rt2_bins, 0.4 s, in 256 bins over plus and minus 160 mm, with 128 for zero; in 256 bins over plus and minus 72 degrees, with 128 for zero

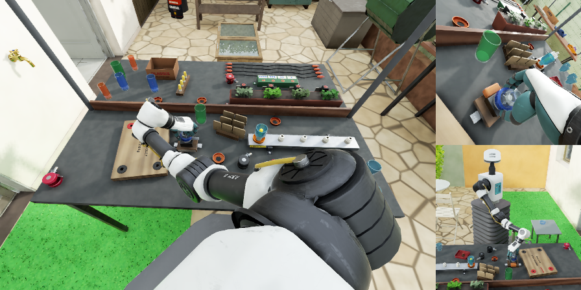R 530 -303 881, 0 0 -100, -25 -97 0, 45, tips 10 16 124, 25 75 125, 8 77 125, -10 43 56, -22 42 51. Base. Head -43 54. Camera 49 -53 1530, 43 -40 -81, -68 -73 0

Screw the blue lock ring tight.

0 128 128 128 128 128 125 174 129 128 128 128 129 128 128 128 128 128 128 128 128 128 128 128 128 128 128 128
